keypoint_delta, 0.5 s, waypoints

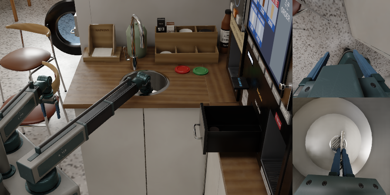R -25 1253 1856, 9 92 38, 73 -32 61, 5. L -597 1272 1767, 0 100 -1, 97 0 -25, 80. Camera 1959, -2 55 84, 100 3 0

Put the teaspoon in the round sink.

R500500500488505489513494510 L500500500
